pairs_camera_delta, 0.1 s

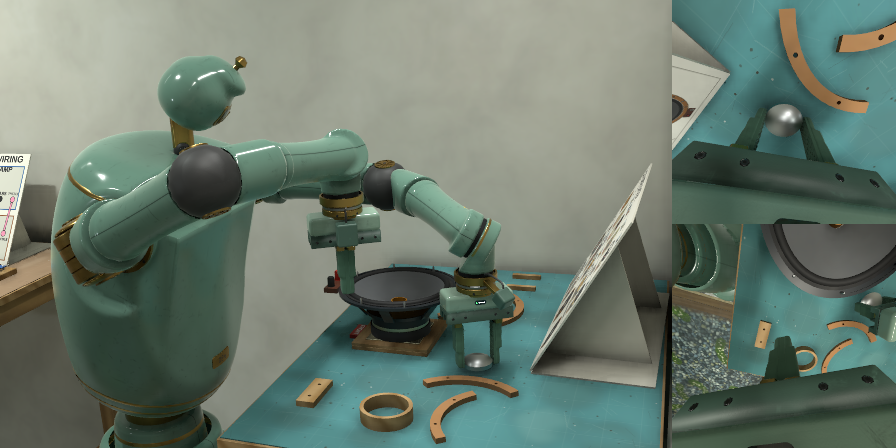R 18 99 1326, 7 96 26, 99 -10 12, 0. L 236 222 1369, 7 96 27, -99 10 -12, 49. Base. Camera 616, -7 -96 -27

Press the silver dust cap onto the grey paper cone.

L: position x=+0 y=+0 z=+0 grip=-10 | base forward=+0 left=+0 turn_left=+0.0
